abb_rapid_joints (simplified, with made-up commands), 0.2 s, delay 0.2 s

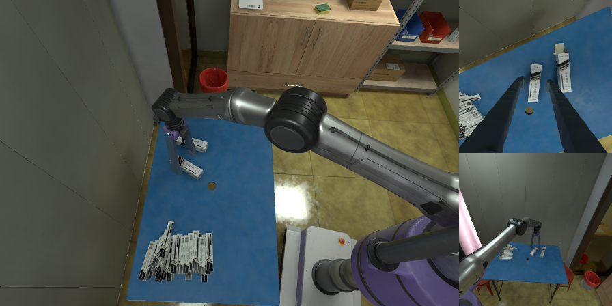R joints -74 78 43 0 59 4, 286 914 73, 0 -2 -100, 94 -34 0, 82. Torso joints 336. Camera -198 653 1167, 46 5 -88, 21 -98 5
MoveAbsJ [-74.4,78.5,43.3,-0.2,59.3,4.4], v10, fine, tool0;
g_MoveTo 82.1;
Set_torso [335.7];

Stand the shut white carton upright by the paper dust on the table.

MoveAbsJ [-74.4,81.8,41.6,-0.2,57.2,4.4], v80, fine, tool0;
